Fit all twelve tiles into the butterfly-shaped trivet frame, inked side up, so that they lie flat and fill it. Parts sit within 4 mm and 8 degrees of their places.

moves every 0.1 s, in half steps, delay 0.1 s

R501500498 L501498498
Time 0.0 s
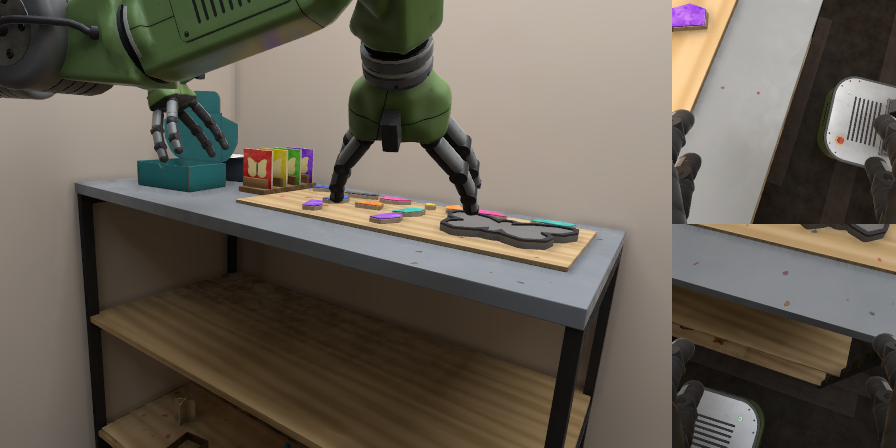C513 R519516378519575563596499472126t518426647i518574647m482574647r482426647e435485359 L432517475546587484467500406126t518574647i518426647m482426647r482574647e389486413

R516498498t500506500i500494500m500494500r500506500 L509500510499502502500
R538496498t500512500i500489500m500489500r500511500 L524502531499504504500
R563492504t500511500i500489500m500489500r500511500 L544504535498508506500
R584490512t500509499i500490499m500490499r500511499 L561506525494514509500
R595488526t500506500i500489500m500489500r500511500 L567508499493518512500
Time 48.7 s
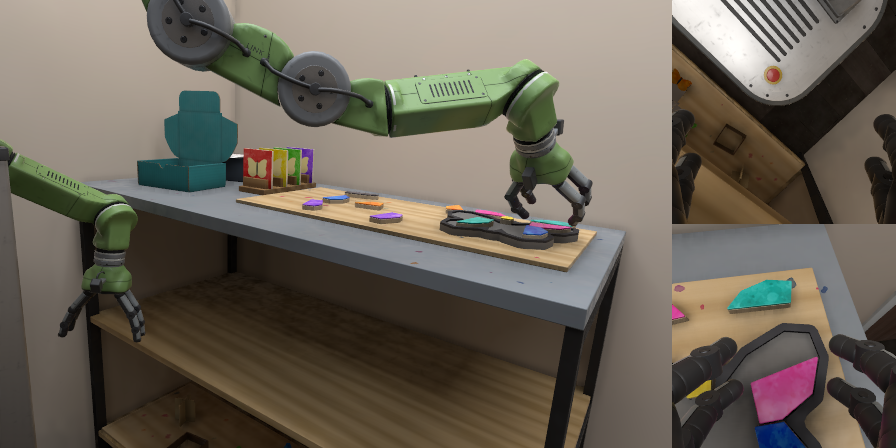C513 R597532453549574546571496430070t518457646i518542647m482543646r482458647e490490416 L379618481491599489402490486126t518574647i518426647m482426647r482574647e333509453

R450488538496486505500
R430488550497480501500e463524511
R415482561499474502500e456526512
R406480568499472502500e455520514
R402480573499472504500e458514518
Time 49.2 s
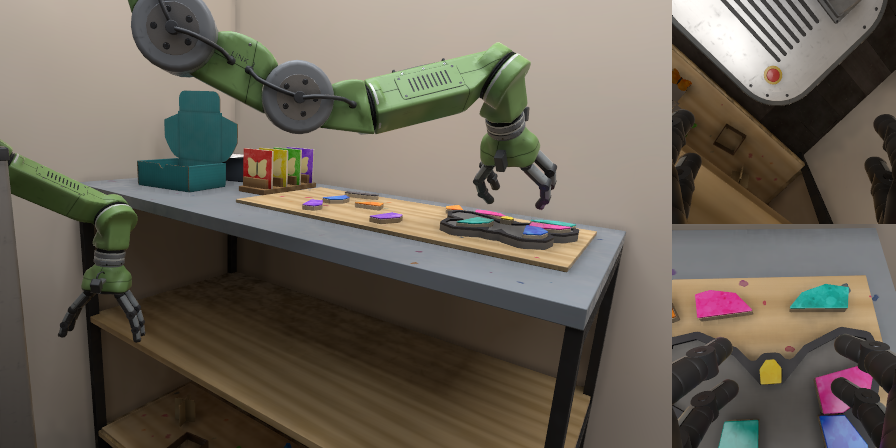C513 R583528464540577550581496441075t518455646i518545647m482545646r482455647e483493419 L379618481492599489402490486126t518574647i518426647m482426647r482574647e333509453

R399484574496470505500
R400484572496470505500
R400482572496470505500
R400484572496470505500
R402484573496472505500
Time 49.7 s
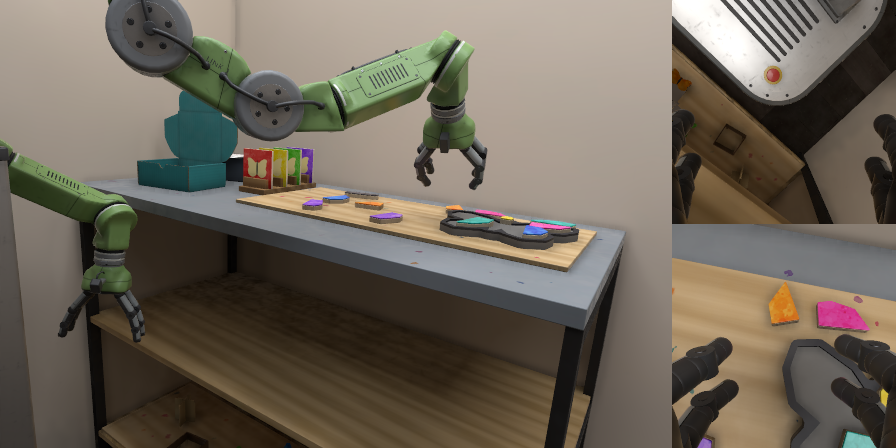C513 R556523484524580555593497464075t518455646i518545647m482545646r482455647e472496424 L379618481492599489402490486126t518574647i518426647m482426647r482574647e333509454

R402484573497472503500
R400486572495470502500
R399486574495470502500
R399486574495470502500e482494527
R400488572495470502500e485496531
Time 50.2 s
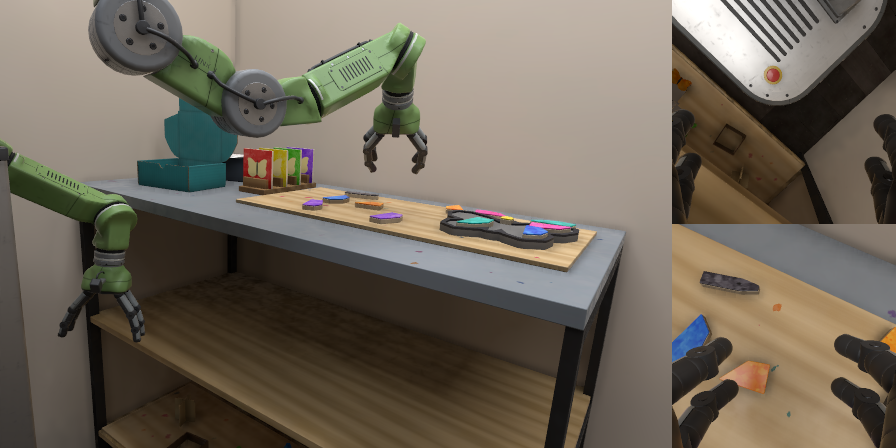C513 R529520504508583556599497490075t518455646i518545647m482545646r482455647e464495429 L379618481492599489402490486126t518574647i518426647m482426647r482574647e333509454

R401488570495472502500e487494533
R400488572495472502500
R400488572495472502500
R401488570495472502500
R401490568496472500500
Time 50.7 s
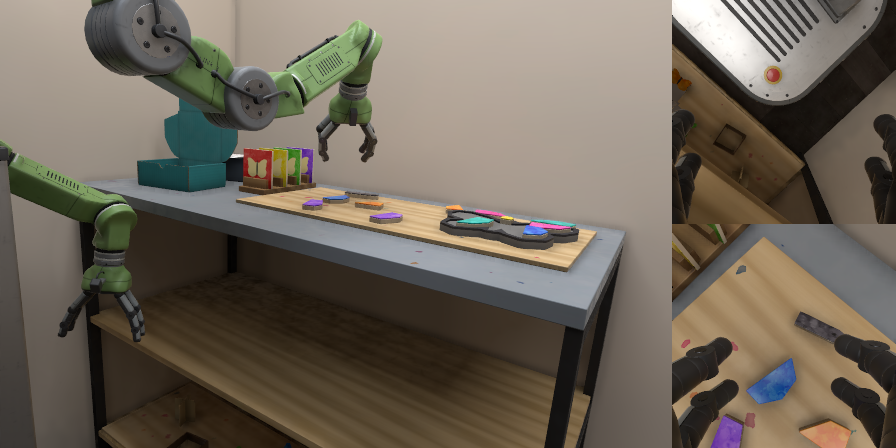C513 R502517524493586551599498516075t518455646i518545647m482545646r482455647e460493439 L379618481492599489402490486126t518574647i518426647m482426647r482574647e333509453

R401490570496470500500
R401492570496470500500
R401492570496472499500
R404494567496474499500e481482557 Le500498500
R415494556496476499500
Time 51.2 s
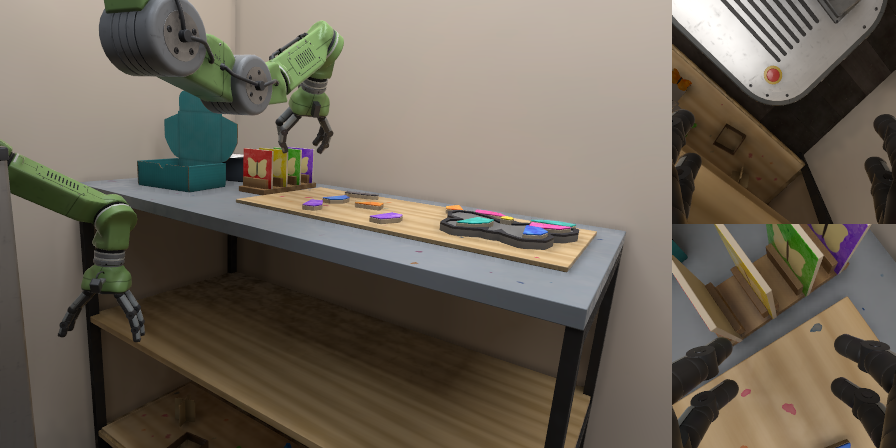C513 R476515543481588543591499542075t518455646i518545647m482545646r482455647e455487452 L379618481492599489402490486126t518574647i518426647m482426647r482574647e333509453

R430496545498480499500
R453496531498486499500
R472498517500492500500
R486496507
hold
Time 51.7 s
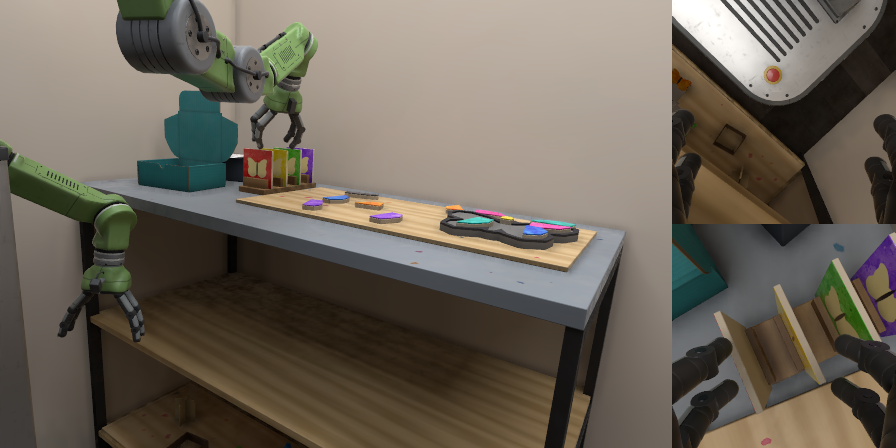C513 R459515555476590536583500556075t518455646i518545647m482545646r482455647e452482462 L379618481492599489402490486126t518574647i518426647m482426647r482574647e333509454

hold
R501500496500500500500
B500499500
B500493500
B499482501
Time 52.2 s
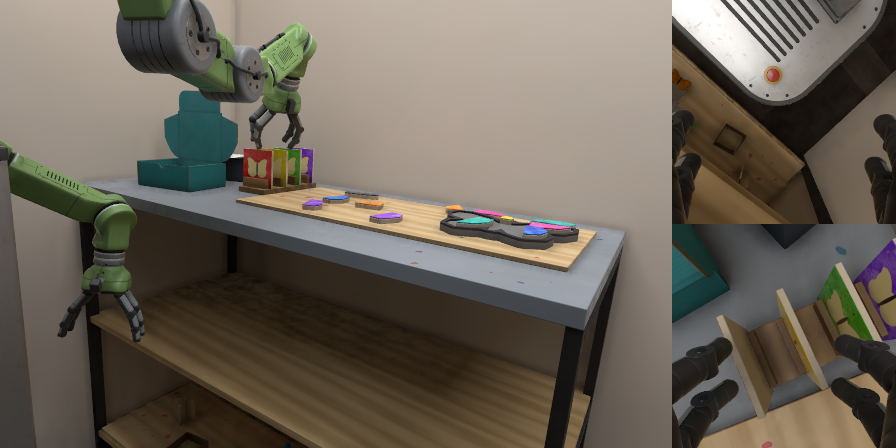C513 R459515555475590536583500556075t518455646i518545647m482545646r482455647e452482462 L379618481492599488402490486126t518574647i518426647m482426647r482574647e333509453

B498469502
B497457503
B497448503
B497442503
B497440504
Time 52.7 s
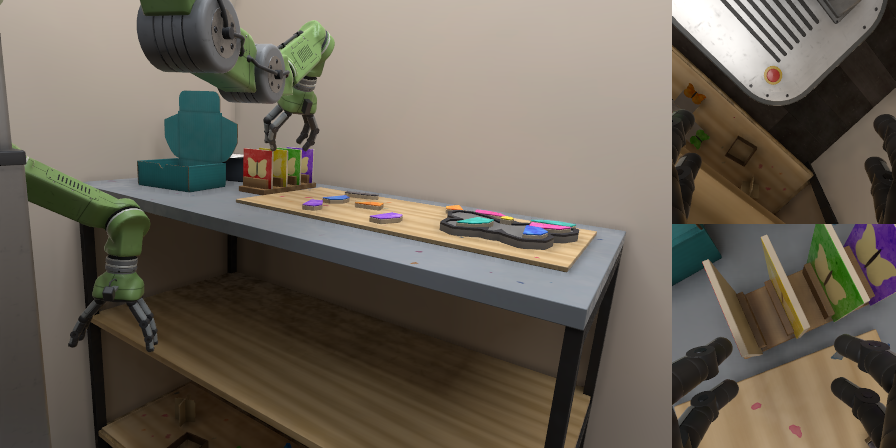C513 R472515544475590536582500557075t518455646i518545647m482545646r482455647e466482451 L392618469492599488402490485126t518574647i518426647m482426647r482574647e347509442

B497440504
R495498502 B497443504
B497449503
B498458502
B498470502
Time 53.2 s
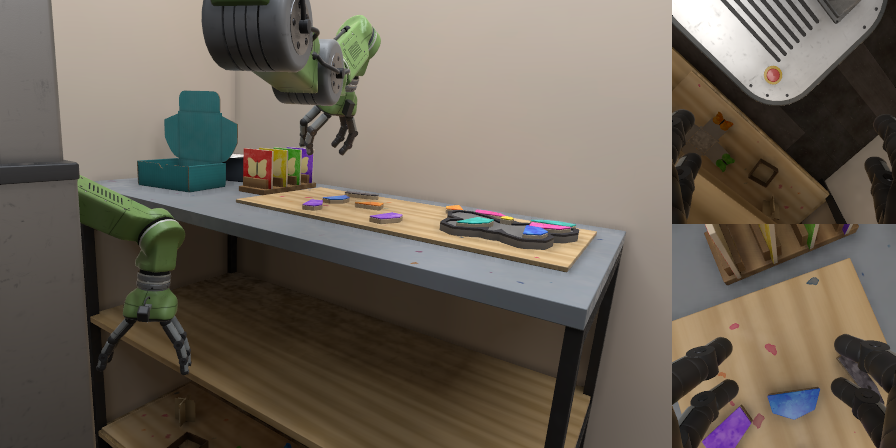C513 R494515525474590536582500558075t518455646i518545647m482545646r482455647e489482433 L416618449492599488402490484126t518574647i518426647m482426647r482574647e371509421

B499482501
hold
hold
hold
hold
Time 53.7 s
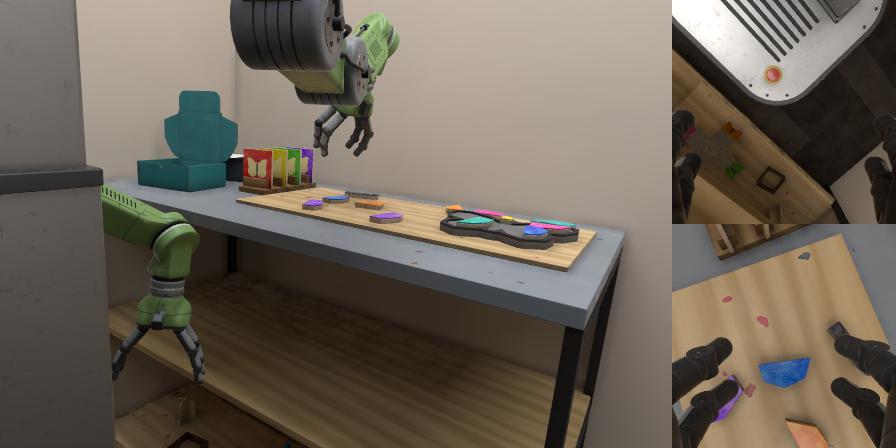C513 R501515520474590536581500558075t518455646i518545647m482545646r482455647e496482428 L422618444492599488402490483126t518574647i518426647m482426647r482574647e378509415

hold
hold
hold
hold
hold
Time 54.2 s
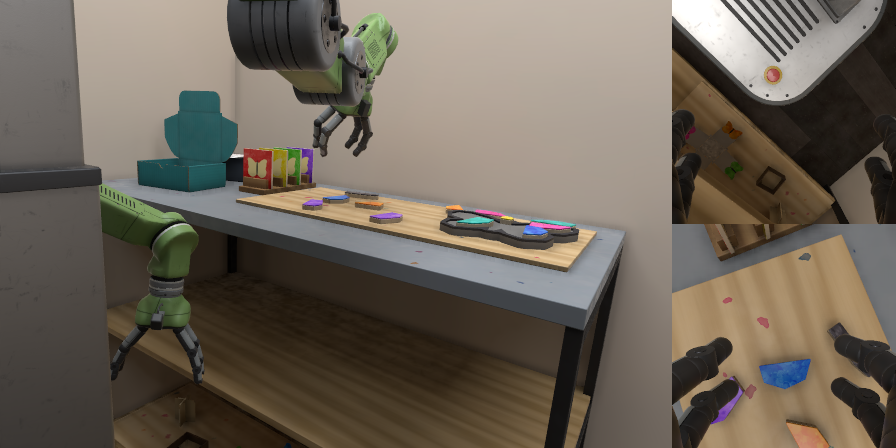C513 R501515520474590536581500558075t518455646i518545647m482545646r482455647e496482428 L422618444492599488402490483126t518574647i518426647m482426647r482574647e377509416

hold
R511500489
R527502476
R546504460501500498500
R561508449
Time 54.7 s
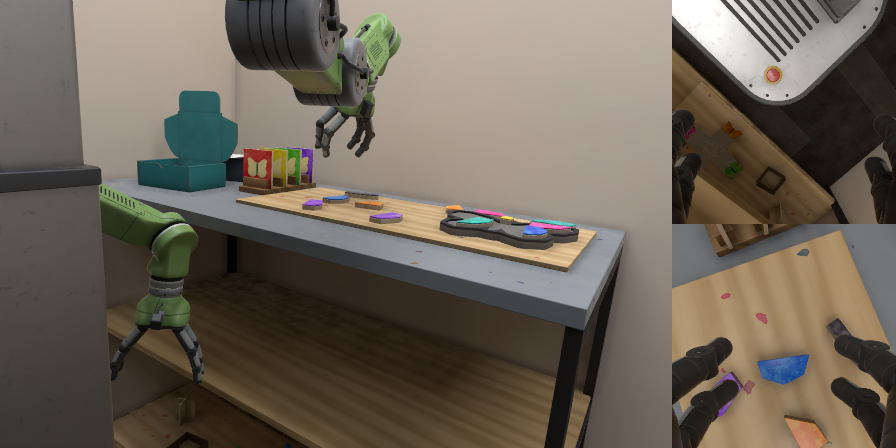C513 R503515519475590536582500558075t518455646i518545647m482545646r482455647e497483426 L422618444492599488402490483126t518574647i518426647m482426647r482574647e377509416

R574514439501500498500
R583518432
R587520429501500498500
R587520429
R584522430499500497500
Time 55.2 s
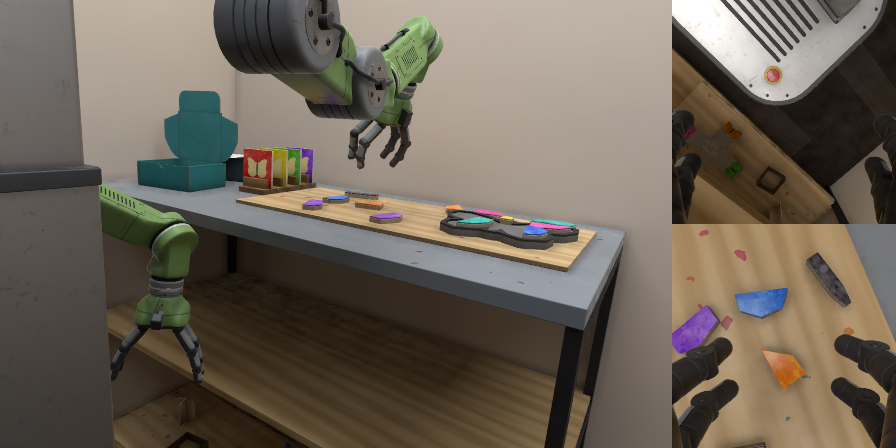C513 R523519502476590537582498558075t518455646i518545647m482545646r482455647e503487415 L422618444492599488402490483126t518574647i518426647m482426647r482574647e377509416

R587524429500500496500e525518469 Le500498500
R586524431e525516469
R586524431500500496500e526510472
R584526430e526508472
R582526432e531510476 Le498500499
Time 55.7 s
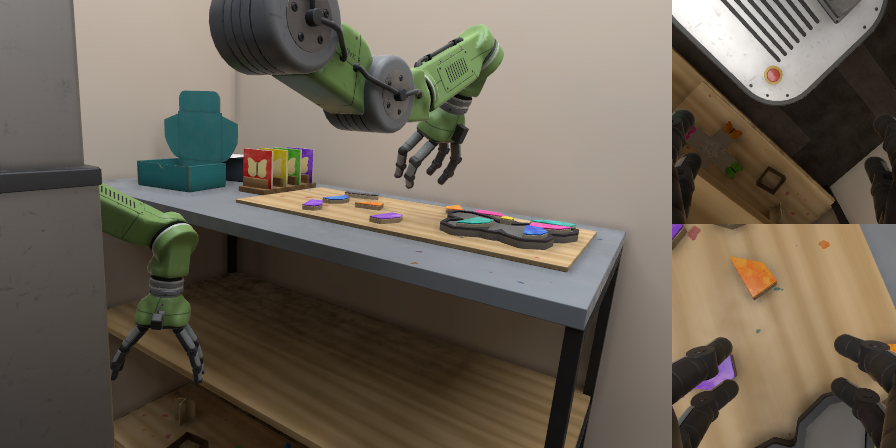C513 R547526483478590538581495558075t518455646i518545647m482545646r482455647e510491406 L422618444492599488402490483126t518574647i518426647m482426647r482574647e378509416

R573522441501500498500e527504481
R558518452e519500484
R539512466e513500488
R523506479499502497500e509504495 Le500500500
R510502491
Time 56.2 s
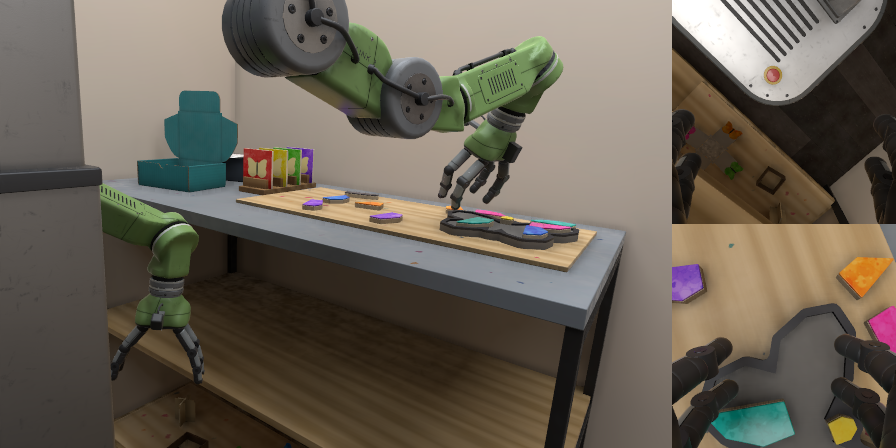C513 R565531469479590538581494558075t518455646i518545647m482545646r482455647e517492401 L422618444492599488402490483126t518574647i518426647m482426647r482574647e378509416

R501500496
hold
hold
R498512499501498498500e496496499 Le509488506
R500524500
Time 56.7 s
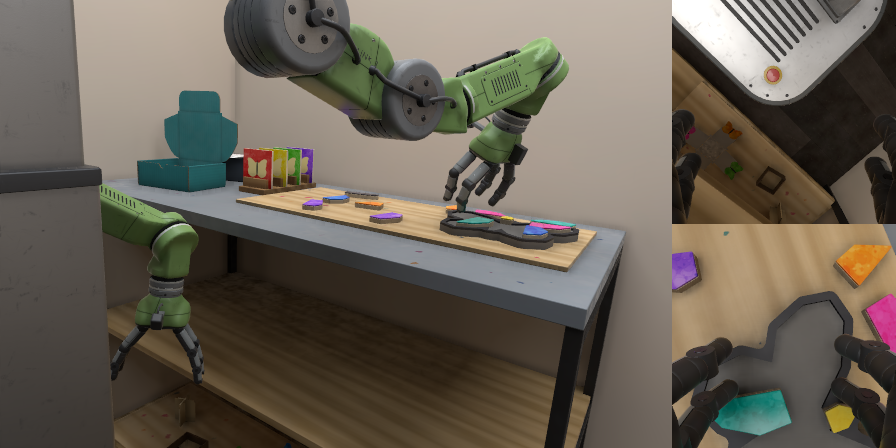C513 R566532468480590538581493558075t518455646i518545647m482545646r482455647e517492401 L422618444492599488402490483126t518574647i518426647m482426647r482574647e378509416

R500524500
R498516499
R499504497
R500500496
R502498494
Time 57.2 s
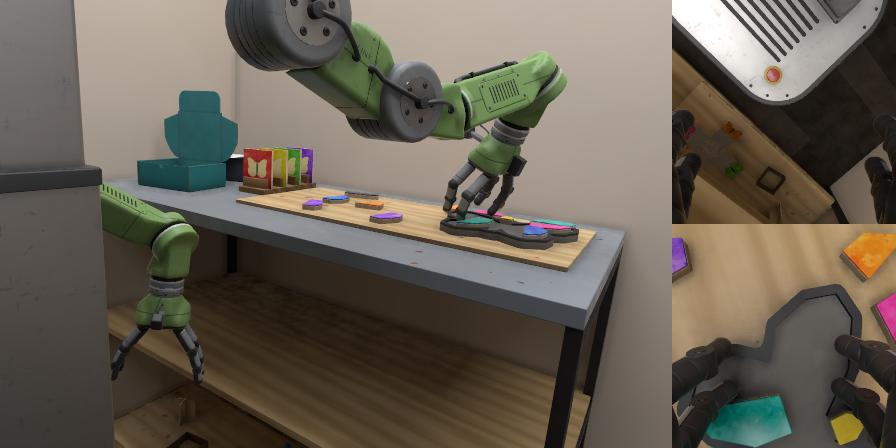C513 R566537468480590538581493558075t518455646i518545647m482545646r482455647e516493400 L422618444492599488402490483126t518574647i518426647m482426647r482574647e379507416

hold
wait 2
R497498501
R495498502
hold
hold
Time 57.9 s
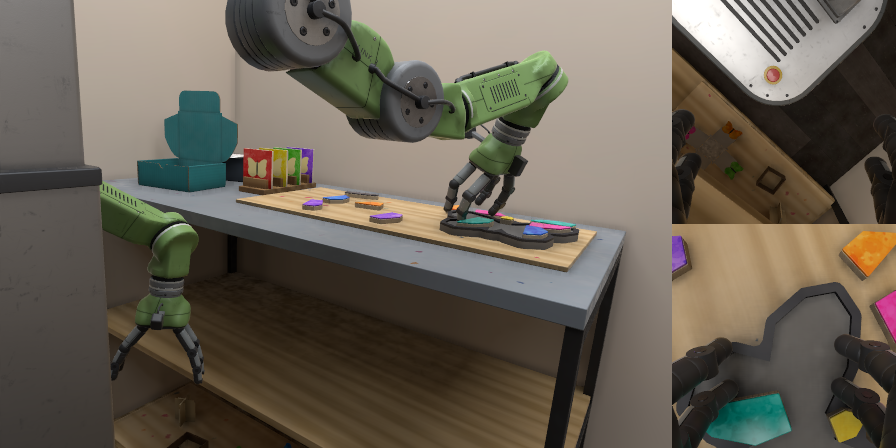C513 R566537468481591538581493558075t518455646i518545647m482545646r482455647e517493400 L422618444492599488402490483126t518574647i518426647m482426647r482574647e379507416

hold
hold
hold
R501500498
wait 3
R498476499
R496454500r500501500
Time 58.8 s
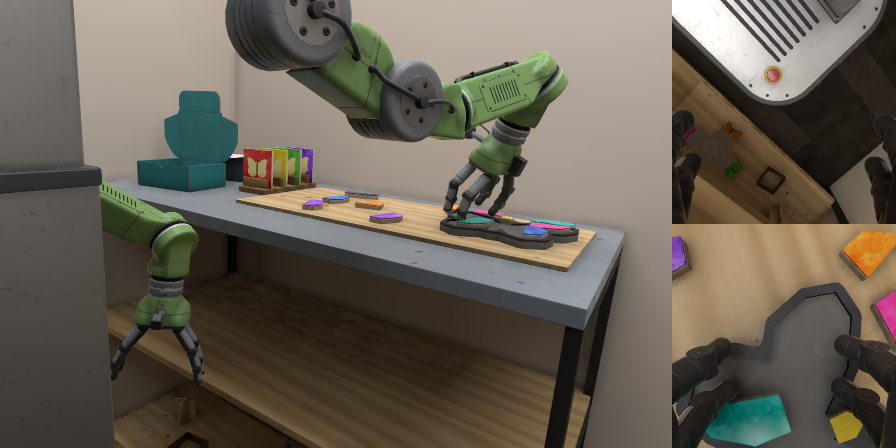C513 R567537468481590538581493558075t518455646i518545647m482545646r482454647e517493400 L422618444492599488402490483126t518574647i518426647m482426647r482574647e379507416

R486454507
R474466517
R454474533499500502500
R437480550
R422488559499500502500
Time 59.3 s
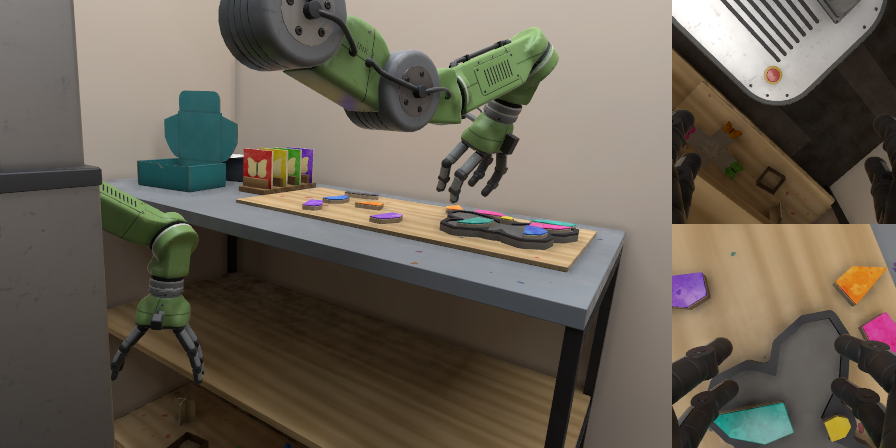C513 R561527472481590538581493558075t518455646i518545647m482545646r482455647e515490402 L422618444492599488402490483126t518574647i518426647m482426647r482574647e379507416

R414494564499500504500
R410496567e470508527 Le500498500
R410498567499502502500
R411498565499502502500
R412498568
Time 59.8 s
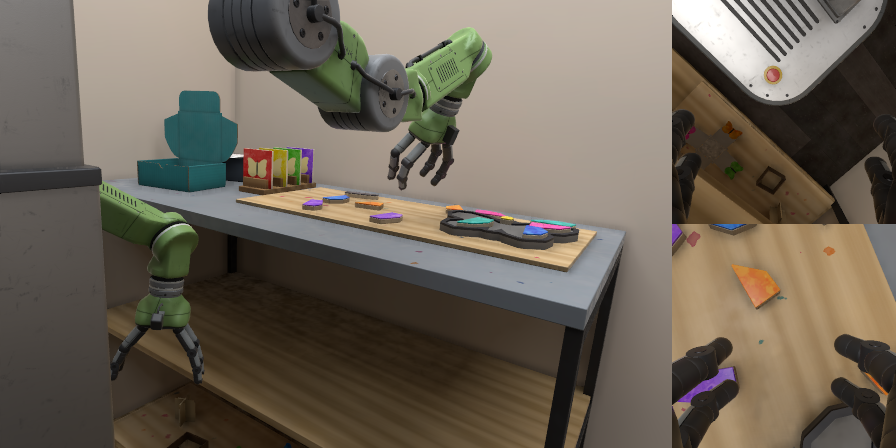C513 R539526490479591536582496557075t518455646i518545647m482545646r482455647e506491408 L422618444492599488402490483126t518574647i518426647m482426647r482574647e379507417

R412498568501500503500
R410500567500500504500
R411506565
R414514563499500502500
R426520554499502502500
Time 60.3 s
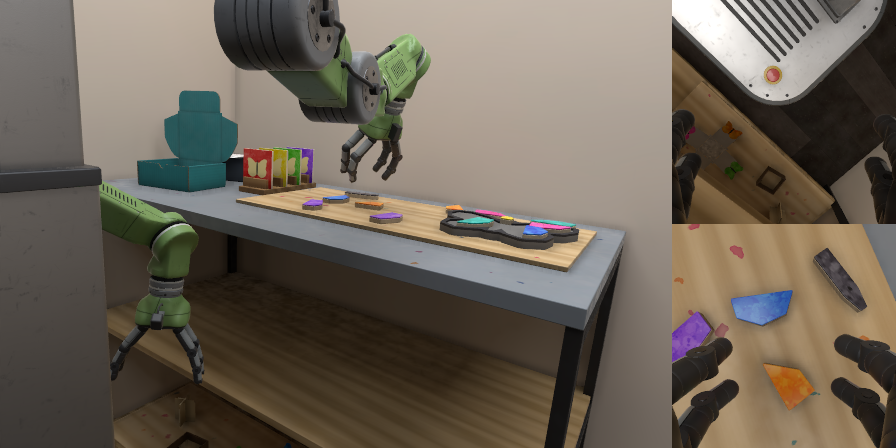C513 R515527509477591536582498557075t518455646i518545647m482545646r482455647e499488418 L422618444492599488402490483126t518574647i518426647m482426647r482574647e379507417

R441524545
R459522531
R475516518502500501500
R490506504
R496502499
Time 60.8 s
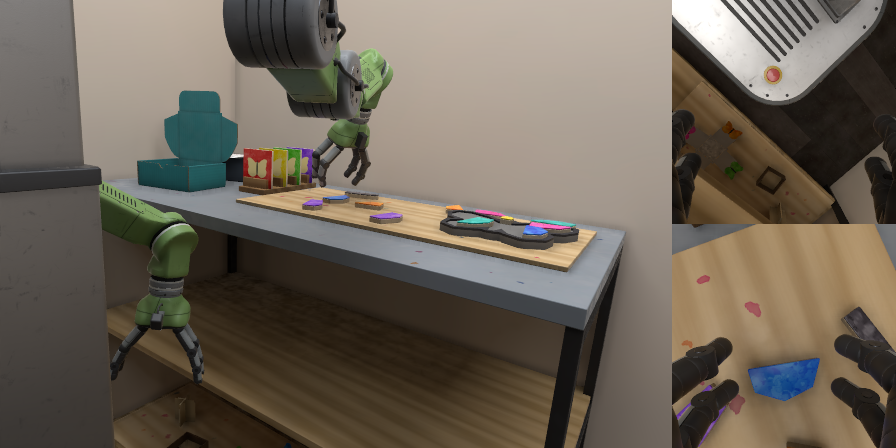C513 R500532521477591535582499557075t518455646i518545647m482545646r482455647e494487425 L422618444492599488402490483126t518574647i518426647m482426647r482574647e379507417

hold
hold
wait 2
R501500496
hold
R501498496
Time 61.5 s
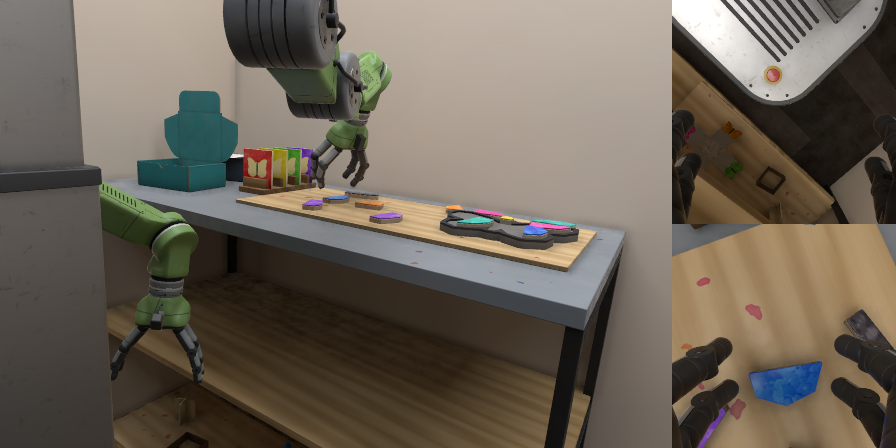C513 R500533521477591535583499556075t518455646i518545647m482545646r482455647e494487425 L422618444492599488402490483126t518574647i518426647m482426647r482574647e379507416

hold
hold
hold
R501520498
R501538498497500501500
R499538497
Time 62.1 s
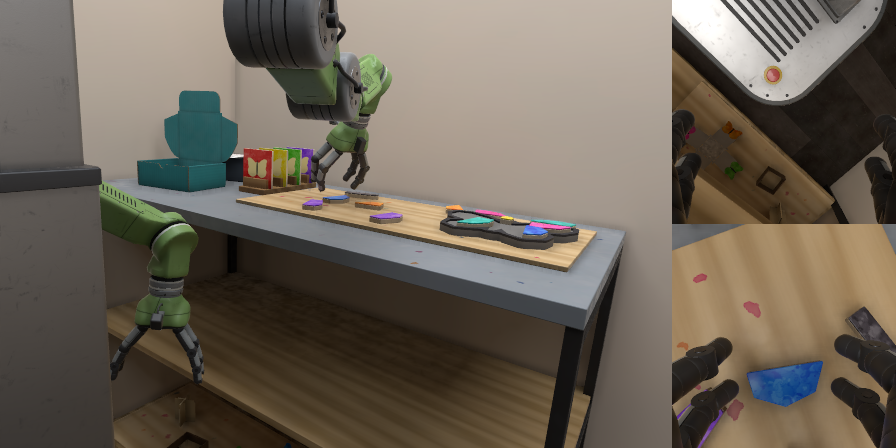C513 R500536520476591535582500557075t518455646i518545647m482545646r482455647e494488425 L422618444492599488402490483126t518574647i518426647m482426647r482574647e379507416

R501524498
R499514497
hold
R499498497
hold
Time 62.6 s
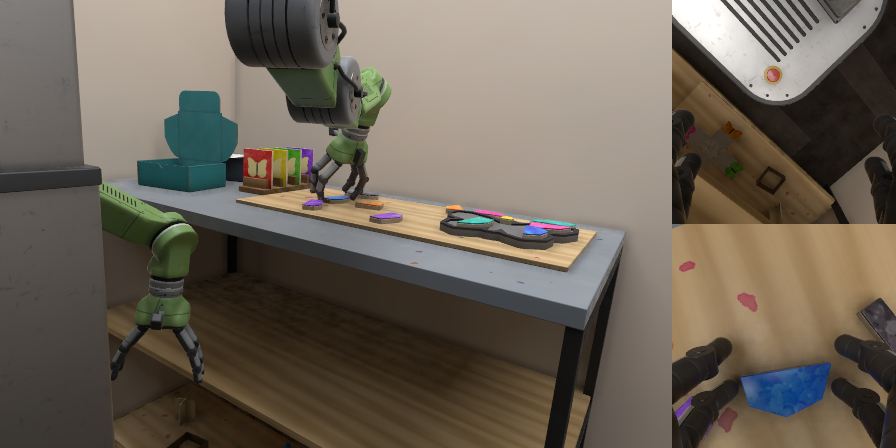C513 R500541520476591534583500556075t518455646i518545647m482545646r482455647e494489425 L422618444492599488402490483126t518574647i518426647m482426647r482574647e379507417

Rt500503500i500497500m500497500r500503500
Rt500505500i500495500m500495500r500505500
Rt500505500m500495500
Rt500505500i500495500m500495500r500505500
Rt500501500i500499500m500499500r500501500
Rt500504500i500494499m500494500r500507499
Rt500504500i500493499m500492500r500508499
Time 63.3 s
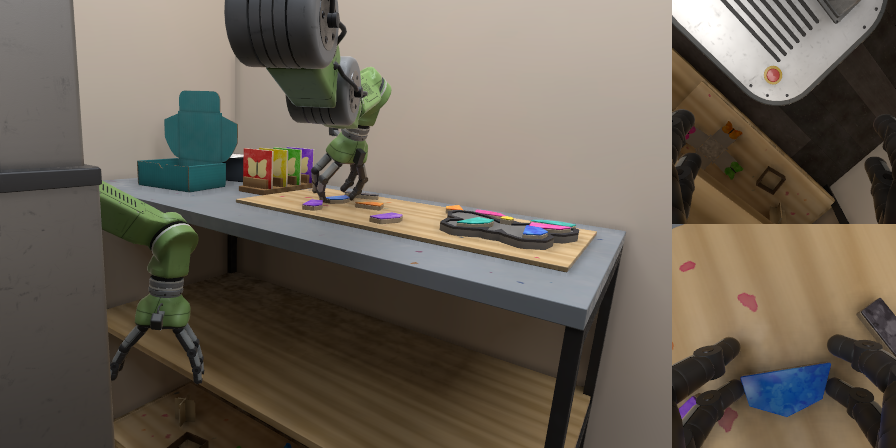C513 R500541520476591534583500556063t518461646i518540647m482540646r482460647e494489425 L422618444492599488402490483126t518574647i518426647m482426647r482574647e379507416

Rt500505499i500492499m500491499r500509499
Rt500504499
Rt500499500i500503501m500497500r500502500
Rt500497501r500503500
hold
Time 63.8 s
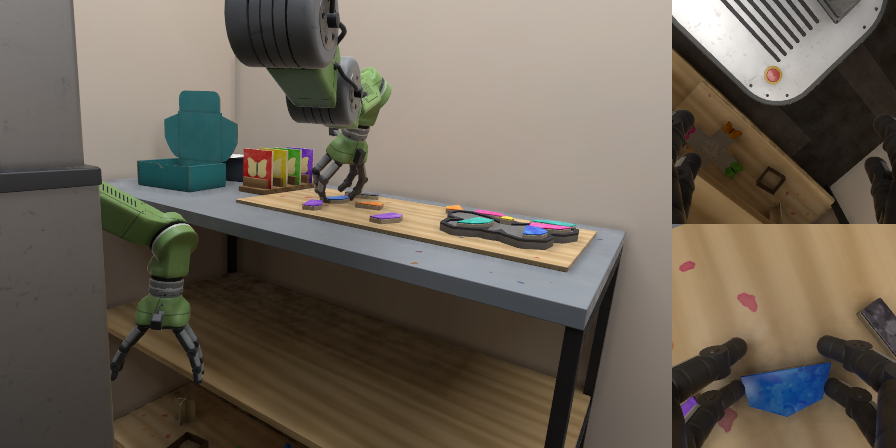C513 R500541520476591534583500556051t518466646i518532646m482539646r482461647e494489425 L422618444492599488402490483126t518574647i518426647m482426647r482574647e379507416

Rm500496500r500504500
Rr500505500
Rm500495500
Rr500506500
Rm500494500
Rr500507500
Rr500507499
Rm500493500
R501496498m500493499r500508499
R501484498m500492499r500508499
R501468498500498500500
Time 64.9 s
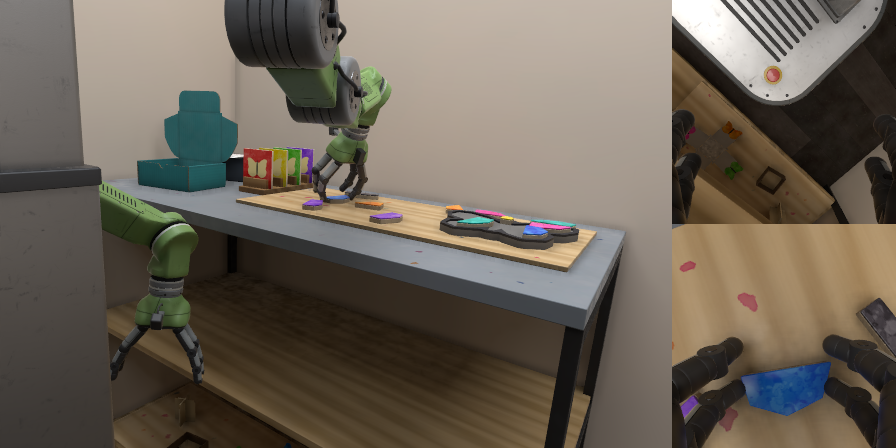C513 R500540520476591534583500556058t518463647i518536647m482539647r482461647e494489425 L422618444492599488402490483126t518574647i518426647m482426647r482574647e379507416

R506460491500490500500m500492499e507494505 Le500498500
R511458483502478501500m500491499r500509499
R522462472500462500500
R533470461500446500500
R541482452500432500500m500490499r500510499
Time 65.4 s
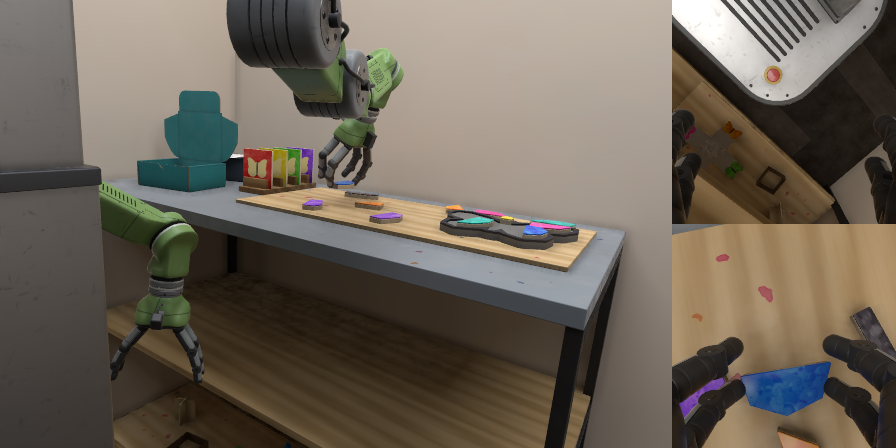C513 R503531516470591529569500573058t518463647i518537647m482539647r482461647e497487426 L422618444492599488402490483126t518574647i518426647m482426647r482574647e379507417

R544490449500426500500r500510498
R548496446500422500500m500490498
R548498444500422500500m500489498r500511498
R548498444497422501500
R548498444498422499500
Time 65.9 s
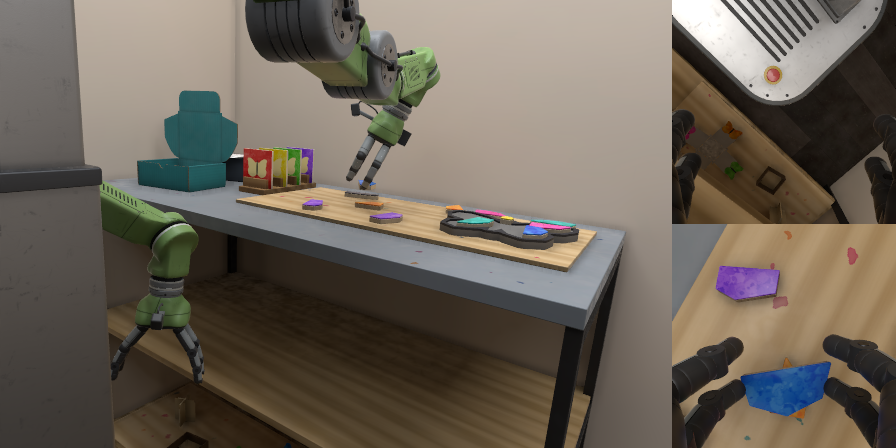C513 R515529501458591504507499600058t518463647i518537647m482539647r482462646e507479429 L422618444492599488402490483126t518574647i518426647m482426647r482574647e379507417

R548498444501422498500m500488498
R551498443501422498500r500512498e518458514 Le503500499
R551498443501422496500e510456508 Le502502501
R551500443502422494500e503470499 Le502504501
R551500443502422494500m500488498r500513498e500486494 Le500504500
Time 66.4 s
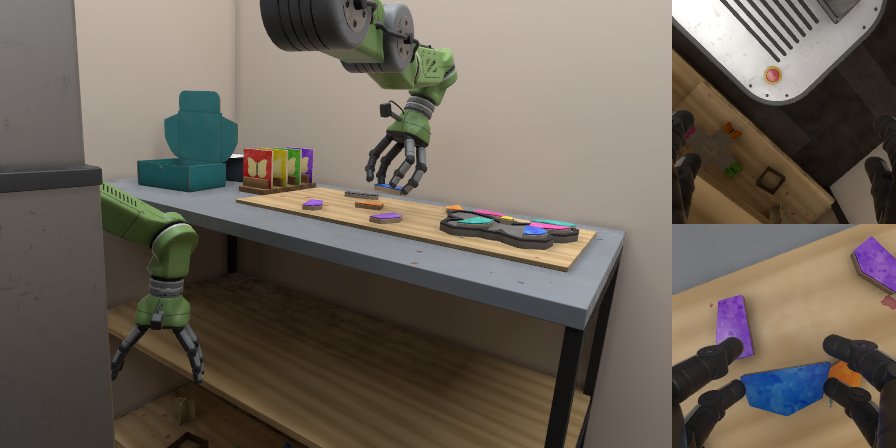C513 R529529486467592477439498579058t518463647i518537647m482538646r482462646e512469433 L422618444492599488402490483126t518574647i518426647m482426647r482574647e379507416

R552498446501422498500m500487498e499498491
R554498446498422499500e498500488 Le500502500
R556500447498422499500e494504483 Le500504500
R555498449496422500500m500486498r500514498e493512480
R554500451493420501500e490520477
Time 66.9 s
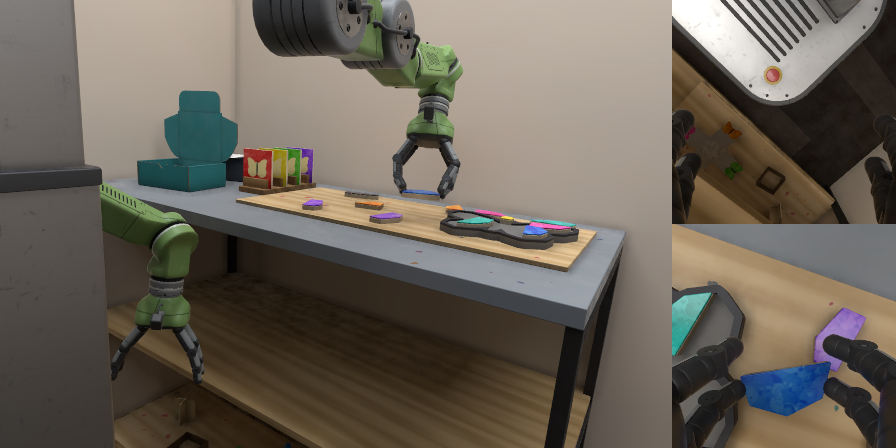C513 R545529472491592463402498519058t518463647i518537647m482538646r482462646e512468429 L422618444492599488402490483126t518574647i518426647m482426647r482574647e378507416

R554504453494420500500e485530468
R552508452494424498500e480540458
R545512458496434499500m500485498r500515498e480542458
R538516466498446499500e483542461
R527514476499462497500 Le503498503
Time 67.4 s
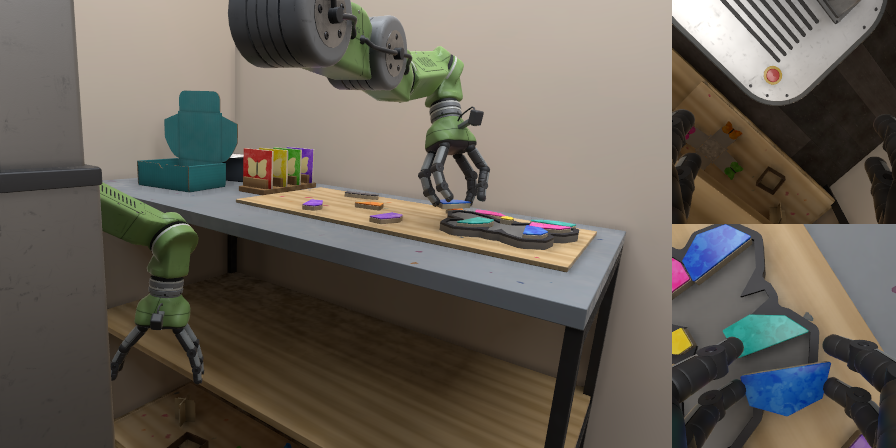C513 R559531460517591462411497454058t518463647i518537647m482538646r482462646e508477420 L422618444492599488402490483126t518574647i518426647m482426647r482574647e378508416

R514510486499476497500
R505504493500488500500m500484498r500516498
hold
hold
R499500497
Rt500497500i500503500m500486498r500514498
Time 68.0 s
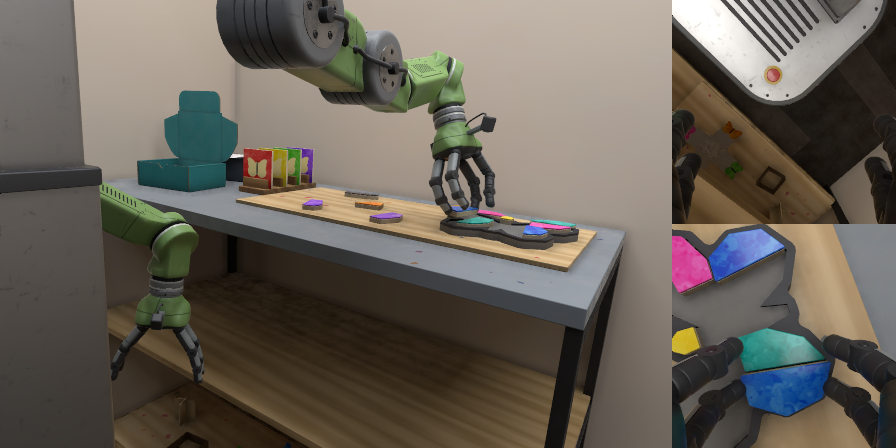C513 R562533458523591464420497441058t518463647i518537647m482538647r482462647e506482415 L422618444492599488402490483126t518574647i518426647m482426647r482574647e378508416

R499502497501502498500m500487498
R498504499t500498500r500513498
R498510499
R498514499
R498514499m500488498
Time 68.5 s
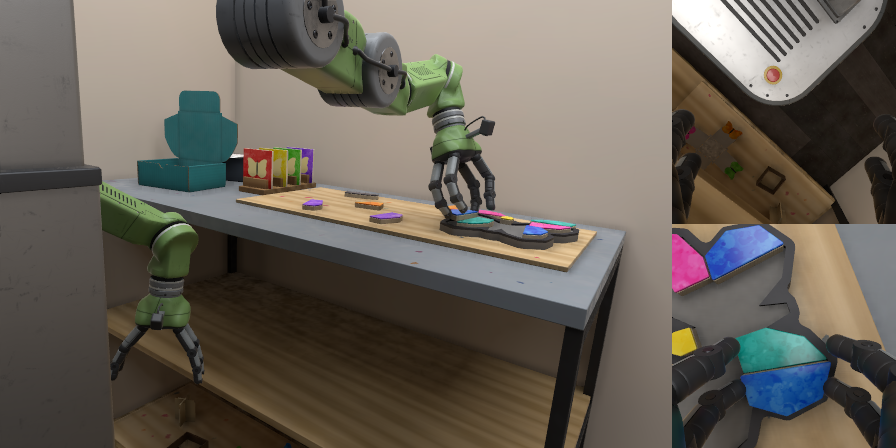C513 R562536458523590464419498441063t518461647i518539647m482538647r482462647e506483415 L422618444492599488402490483126t518574647i518426647m482426647r482574647e378507416

R498510499r500512499
R499506497
hold
hold
Rm500489499r500512498
Rt500498500i500503500m500492500r500509499
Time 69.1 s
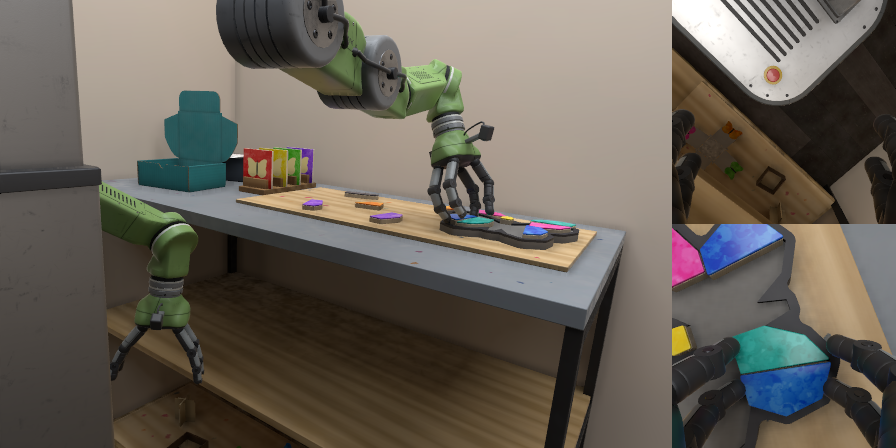C513 R562537458523591464419497441063t518461647i518539647m482538646r482461647e506484415 L422618444492599488402490483126t518574647i518426647m482426647r482574647e378508416

R499502497501500498500t500492500i500508500m500498500r500503499
Rm500500501r500501500
Rm500501501r500499500
Rm500503501r500499500
Rm500505501r500498500
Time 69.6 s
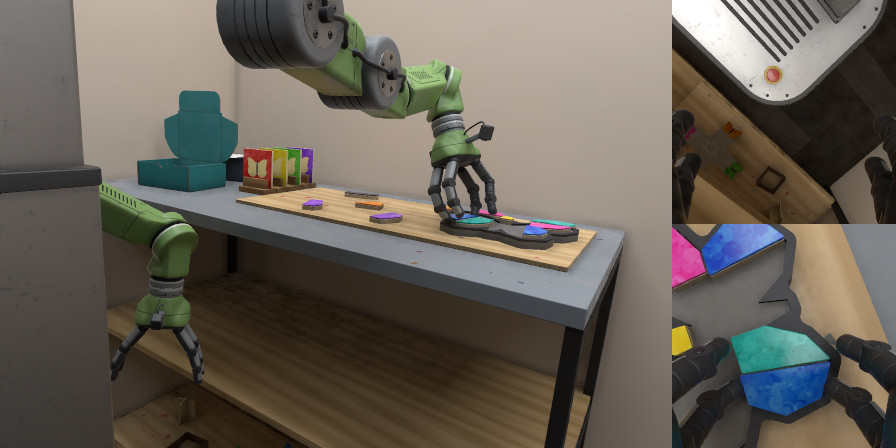C513 R562537458523590464419498441078t518453647i518547647m482539647r482459647e506484415 L422618444492599488402490483126t518574647i518426647m482426647r482574647e378508416

Rm500506501r500497500
Rm500508500r500495500
Rm500509500r500495500
Rm500510500r500496500
Rm500511500
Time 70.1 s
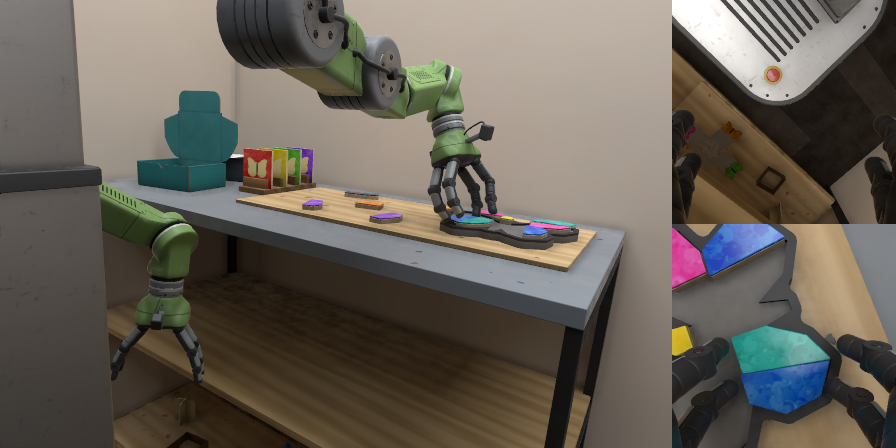C513 R562537458524590465419498441078t518453647i518547647m482541647r482454647e506484415 L422618444492599488402490483126t518574647i518426647m482426647r482574647e378508416

R497498497m500512500
R497484497m500513500
R501464496m500502500
R519464490496500500500m500497500
R543474485489500500500m500495500
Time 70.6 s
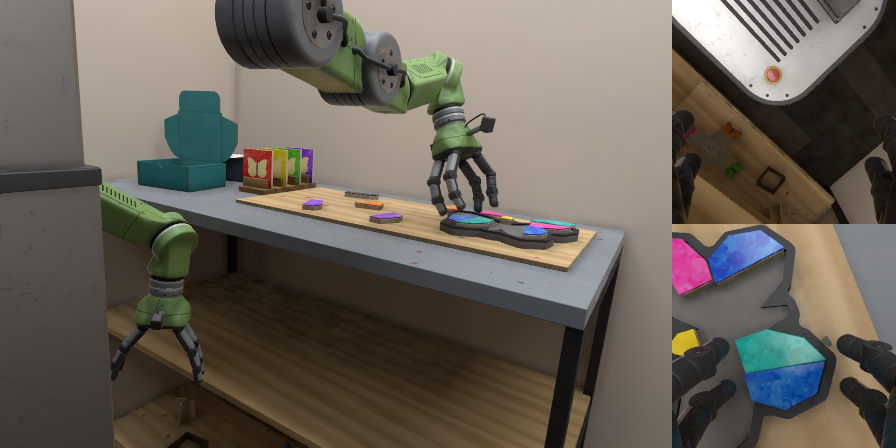C513 R563533457524590464419498441078t518453647i518547647m482552647r482453647e506482415 L422618444492599488402490483126t518574647i518426647m482426647r482574647e378508416

R575484479485500500500
R602492472480498501500
R608500468478498500500
R599504469481498499500
R570506476486496497500
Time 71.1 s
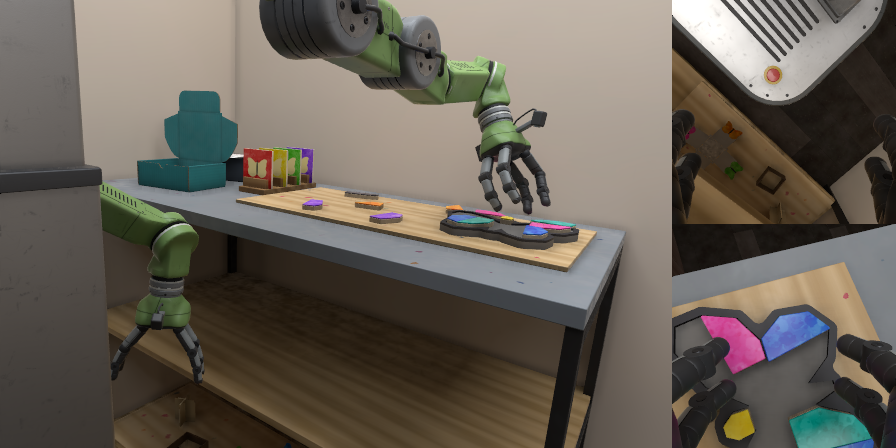C513 R586531450522583449419487442079t518453647i518547647m482548647r482453647e520475422 L422618444492599488402490483126t518574647i518426647m482426647r482574647e378508416

R543504485491496496500
R518502492
hold
hold
hold
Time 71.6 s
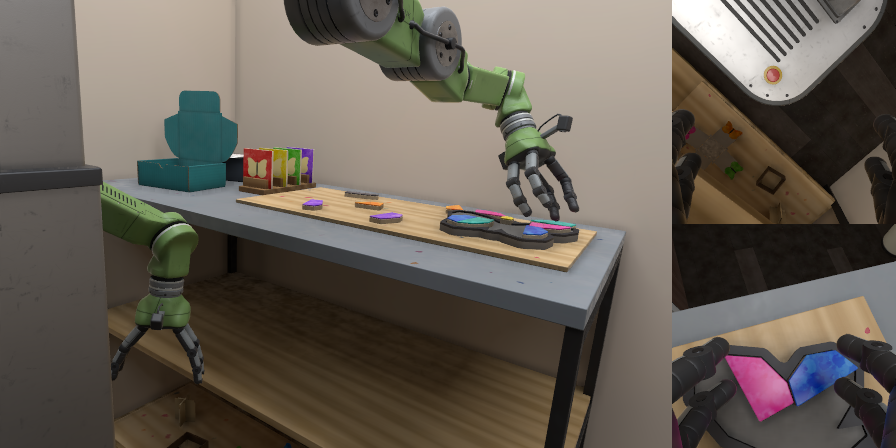C513 R594531447524580445420484442079t518453647i518547647m482548647r482453647e527472425 L422618444492599488402490483126t518574647i518426647m482426647r482574647e378507416

hold
hold
hold
R496498500
hold
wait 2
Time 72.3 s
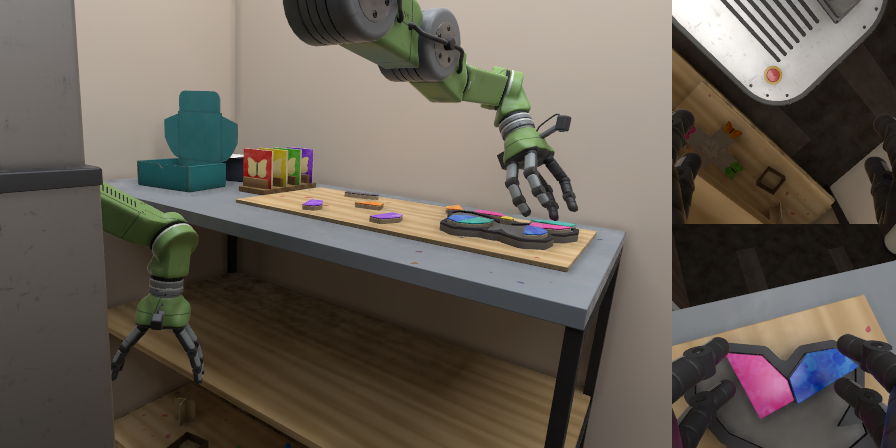C513 R594531448524580445420484442079t518453647i518547647m482548647r482453647e527472425 L422618444492599488402490483126t518574647i518426647m482426647r482574647e378507416

R499510497
R500520496
R500518496
R499512497
R497504497
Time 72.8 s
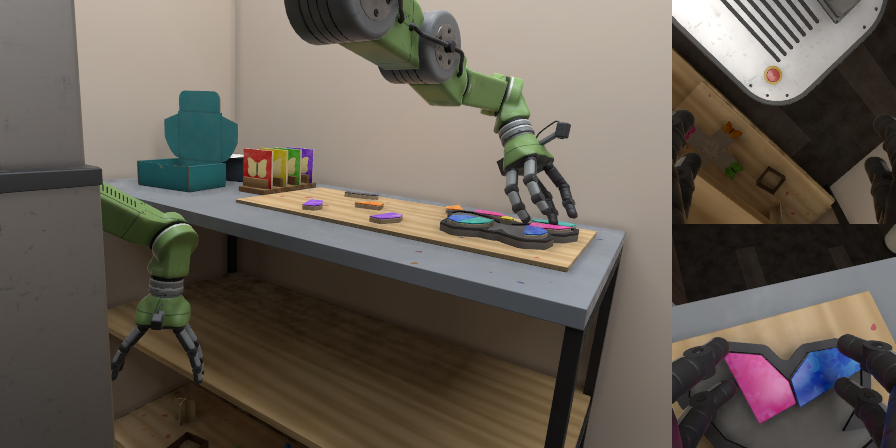C513 R594535447524580445420484442079t518453647i518547647m482548647r482453647e527473426 L422618444492599488402490483126t518574647i518426647m482426647r482574647e378507416

R495500496
R496500494
R496500494498500499500
hold
hold
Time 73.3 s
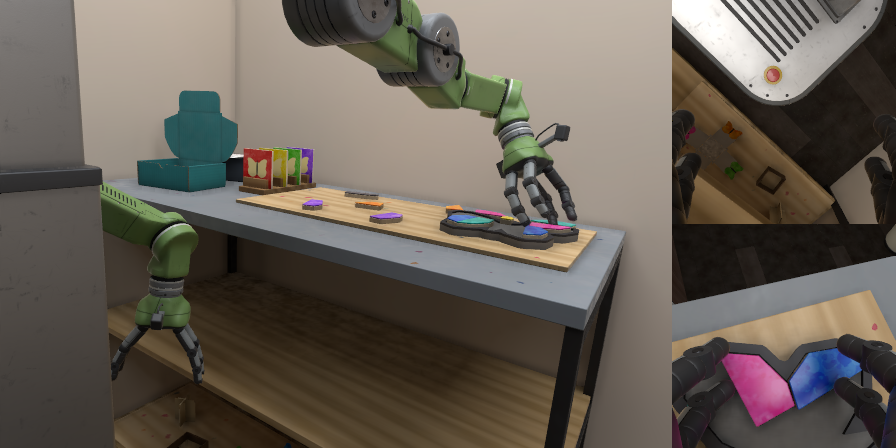C513 R594535447525580445420485442079t518453647i518547647m482548647r482452647e527474425 L422618444492599488402490483126t518574647i518426647m482426647r482574647e378507416

R498500499
R499500502
Rr500501500
hold
hold
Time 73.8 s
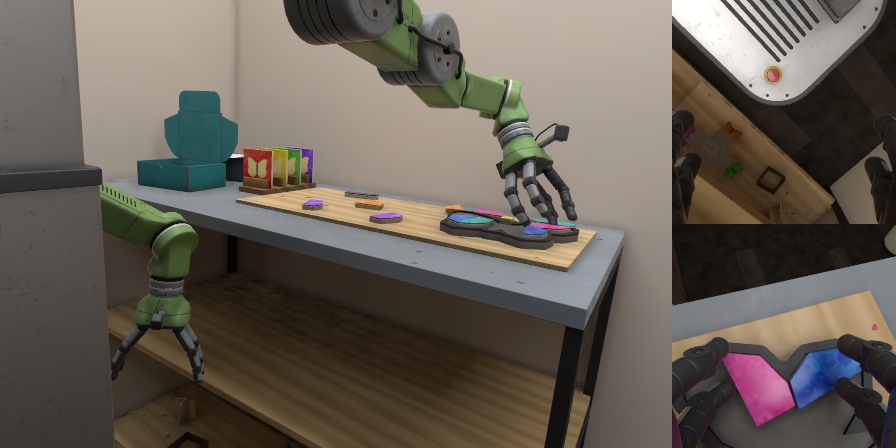C513 R594535447525579444420484442079t518453647i518547647m482548647r482453647e527473426 L422618444492599488402490483126t518574647i518426647m482426647r482574647e378507416

R498476499t500501500i500497500m500497500r500503500
R496454500t500505500i500492500m500492500r500508500
R485450505502498501500m500492500e489500496
R468466511502496501500t500500499i500502500m500501500r500498500
R446476521504492501500t500498500i500505500r500495500
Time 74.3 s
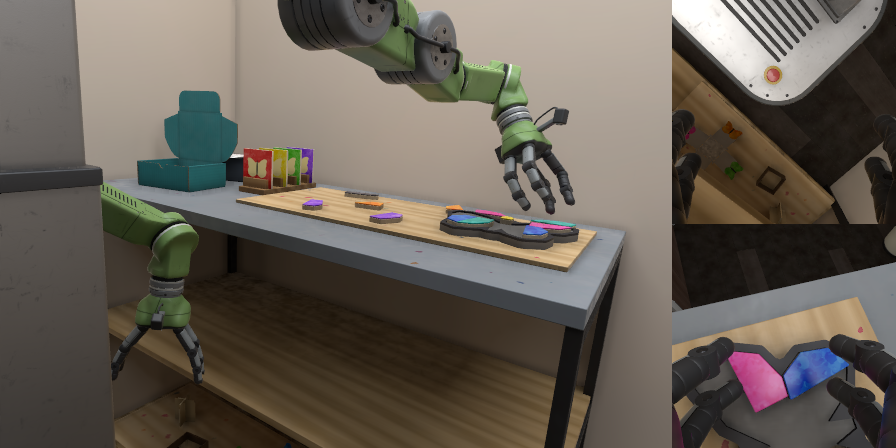C513 R592528448525580446421485441068t518457647i518541647m482541647r482459647e525473425 L422618444492599488402490483126t518574647i518426647m482426647r482574647e378508416

R425480532504488500500
R406488540504486500500
R398494543506486500500
R395498546506484502500
R395500546506484502500
